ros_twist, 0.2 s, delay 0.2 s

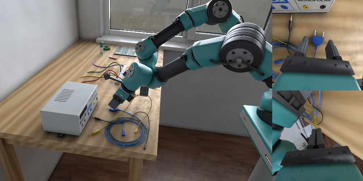R 687 -92 78, 1 78 -62, 3 -62 -78, 2. L 811 -39 51, 51 -12 -85, -25 -97 -1, 54. Camera 683 738 586, 4 -86 -51, -99 -9 6

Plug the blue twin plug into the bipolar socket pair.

right_twist: {linear: {x: 0.000, y: 0.000, z: 0.000}, angular: {x: 0.00, y: 0.00, z: 0.00}}
right_gripper: {position: 0.000}
left_twist: {linear: {x: 0.000, y: 0.001, z: -0.002}, angular: {x: 0.00, y: 0.00, z: 0.00}}
left_gripper: {position: 0.054}
